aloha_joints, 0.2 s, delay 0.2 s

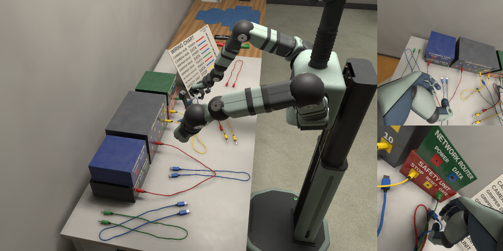R joints 117 -10 -13 102 0 22 26, 562 -257 865, 6 -1 -100, 95 -31 6, 10, tips 14 23 90, 15 56 91, 5 37 61, -8 34 55. L joints 168 40 -8 98 5 -53 31, 478 315 1151, -11 -84 -52, -64 -35 69, 14, tips 14 -21 90, 14 -58 91, 5 -36 62, -8 -33 55. Torso joints 763. Base. Camera 292 1127 1867, 17 -74 -65, -98 -21 -1
[2.924, 0.691, -0.142, 1.711, 0.087, -0.926, 0.546, 0.17, 0.014, -0.021, 0.090, 0.014, -0.058, 0.091, 0.005, -0.036, 0.062, -0.008, -0.033, 0.055, 2.040, -0.169, -0.224, 1.784, 0.001, 0.389, 0.458, 0.13, 0.014, 0.023, 0.090, 0.015, 0.056, 0.091, 0.005, 0.037, 0.061, -0.008, 0.034, 0.055, 0.763, 0.000, 0.000, 0.000]

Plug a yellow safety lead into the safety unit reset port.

[2.923, 0.692, -0.142, 1.711, 0.087, -0.926, 0.546, 0.17, 0.014, -0.021, 0.091, 0.014, -0.058, 0.091, 0.005, -0.036, 0.063, -0.008, -0.033, 0.055, 1.988, -0.136, -0.152, 1.770, 0.229, 0.498, 0.762, 0.13, 0.015, 0.023, 0.091, 0.015, 0.056, 0.092, 0.005, 0.037, 0.062, -0.008, 0.034, 0.055, 0.763, 0.000, 0.000, 0.000]
